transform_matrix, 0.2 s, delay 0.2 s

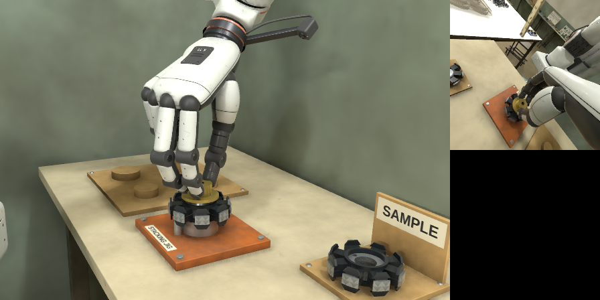R 437 196 87, 0 -1 -100, -70 -72 0, 22, tips 20 45 176, 34 90 177, 8 88 177, -14 58 81, -31 59 73. Camera 374 -414 290, 15 95 -26, 99 -15 2
matrix: 0.715 -0.699 0.002 0.437 -0.699 -0.715 -0.006 0.196 0.006 0.003 -1.000 0.087; gripper: 0.022; thumb: 0.020 0.045 0.176; index: 0.034 0.090 0.177; middle: 0.008 0.088 0.177; ring: -0.014 0.058 0.081; little: -0.031 0.059 0.073

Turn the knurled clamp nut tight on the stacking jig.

matrix: -0.001 -1.000 -0.005 0.438 -1.000 0.001 0.001 0.195 -0.001 0.005 -1.000 0.086; gripper: 0.009; thumb: 0.019 0.045 0.176; index: 0.035 0.090 0.178; middle: 0.008 0.089 0.177; little: -0.031 0.058 0.073
